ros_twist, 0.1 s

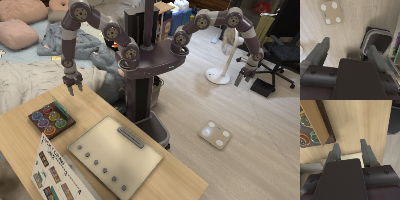R 10 -516 185, 1 -2 -100, -33 94 -2, 50. L 397 503 193, 0 0 -100, 0 -100 0, 94. Base. Camera 933 -576 1023, -58 37 -73, 48 87 7

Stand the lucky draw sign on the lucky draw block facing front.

finished: true
